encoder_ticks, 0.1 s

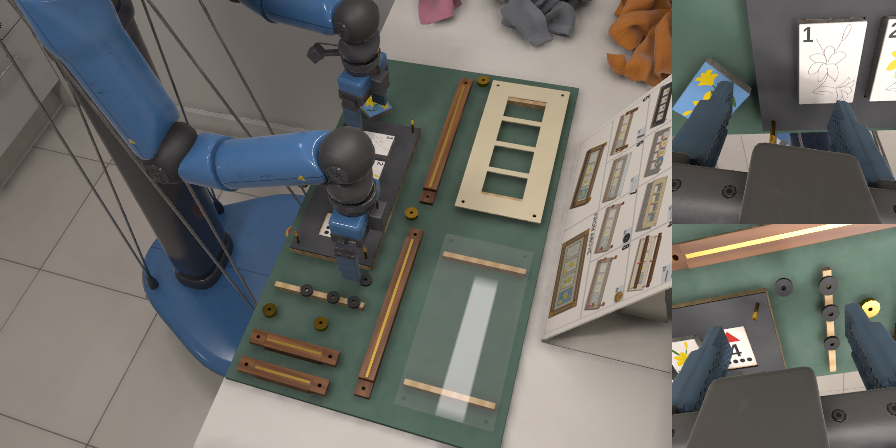R joints 3 5 109 0 -114 -3, 456 -232 120, 0 0 -100, 0 -100 0, 94. L joints -25 -7 113 0 -106 12, 362 83 71, 0 0 -100, -22 -97 0, 79. Torso joints 741. Base. Camera 725 -796 1074, -28 51 -82, 94 33 -11
2077,2110,3283,2048,750,2019,94,1763,1973,3333,2049,839,2186,79,741,0,0,2048

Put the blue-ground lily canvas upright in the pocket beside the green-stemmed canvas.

2077,2110,3284,2048,750,2019,94,1822,1939,3365,2046,840,2425,79,741,0,0,2048
